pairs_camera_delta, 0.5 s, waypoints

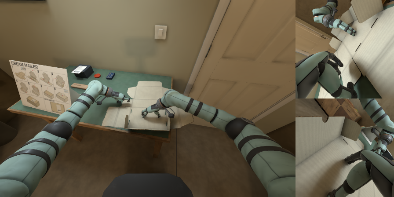R 21 115 624, -3 66 75, -100 -6 1, 81, tips 13 -9 102, 18 88 105, 3 90 105. L -163 26 697, 25 49 83, -97 9 24, 29, tips 13 -10 91, 13 -68 92, 5 -37 62. Base. Head 0 40. Camera 554, 0 -67 -74

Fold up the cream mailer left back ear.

R: position x=+0 y=+8 z=+8 rotation rx=-0.1 ry=+0.3 rz=-1.0 grip=-10 thumb thumb_x=-5 thumb_y=+4 thumb_z=+0 index index_x=+0 index_y=+1 index_z=+0 middle middle_x=+2 middle_y=-3 middle_z=+2 | L: position x=+0 y=+8 z=+13 rotation rx=-0.1 ry=+0.0 rz=+0.0 grip=+1 thumb thumb_x=+0 thumb_y=+1 thumb_z=+0 index index_x=+0 index_y=+0 index_z=+0 middle middle_x=+0 middle_y=+1 middle_z=+0 | base forward=+0 left=-1 turn_left=+0.0
